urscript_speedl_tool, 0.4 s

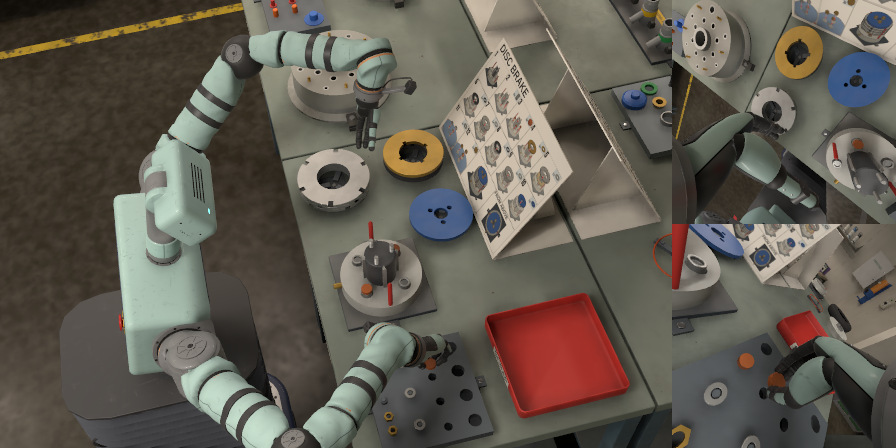R 76 1596 822, 0 100 0, 89 0 46, 17, tips 13 24 104, 18 54 105, 3 54 105. L -33 1396 1233, -10 69 -72, 19 -69 -69, 81, tips 13 10 103, 18 -89 104, 3 -90 105. Base. Camera 2545, -6 80 59, 100 7 0

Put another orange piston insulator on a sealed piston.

speedl(in_tool([0.165, -0.004, -0.142, 0.00, 0.02, -0.30]), a=5) # right
rq_move(248) # right
set_thumb([0.000, 0.000, 0.000]) # right
set_index([0.000, 0.000, 0.000]) # right
set_middle([0.000, 0.000, 0.000]) # right
speedl(in_tool([0.000, 0.000, 0.000, 0.00, 0.00, 0.00]), a=5) # left
rq_move(0) # left
set_thumb([0.000, 0.000, 0.000]) # left
set_index([0.000, 0.000, 0.000]) # left
set_middle([0.000, 0.000, 0.000]) # left
set_base([0.000, 0.000, 0.000])
